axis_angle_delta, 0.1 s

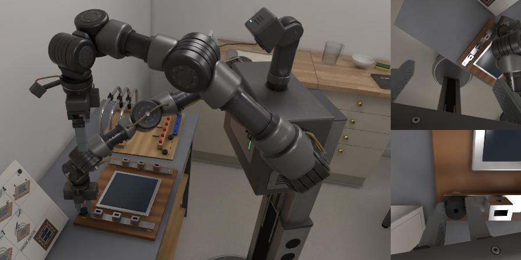R 657 -92 52, 0 0 -100, -99 16 0, 26. L 594 98 539, 0 0 -100, 0 -100 0, 110. Base. Camera 502 821 1054, -21 -79 -58, -98 21 7

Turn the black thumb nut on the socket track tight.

right position: 0.1 0.1 0.0; rotation: 0.00 0.00 -1.00 29.5; gripper: 0.0
left position: 0.0 0.0 0.0
base: 0.0 0.0 0.0
